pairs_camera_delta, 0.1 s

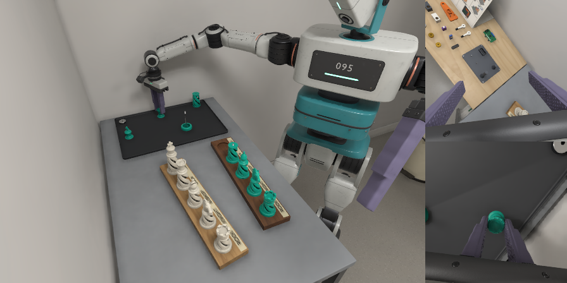R -264 -161 1282, 2 79 62, -74 -41 54, 32. L 261 99 331, -41 89 21, -91 -39 -13, 128. Camera 1506, -1 -79 -62

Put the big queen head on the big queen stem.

R: position x=+0 y=-14 z=-13 grip=-32 | L: position x=+0 y=+0 z=+0
